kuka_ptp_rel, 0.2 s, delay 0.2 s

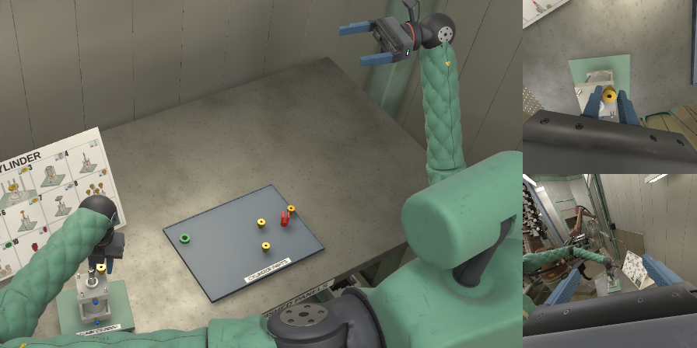R joints 42 18 1 111 -79 86 -24, 731 -159 681, 7 99 -7, 100 -8 -6, 110. L joints 55 68 -77 107 72 -75 -163, 670 456 155, 0 0 -100, -38 -92 0, 28. Torso joints 833. Base. Camera -383 644 1656, 60 -33 -73, -37 -92 12

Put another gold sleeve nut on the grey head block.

L: PTP_REL {A1 0.80, A2 -0.15, A3 0.80, A4 1.19, A5 0.58, A6 -1.81, A7 3.36}
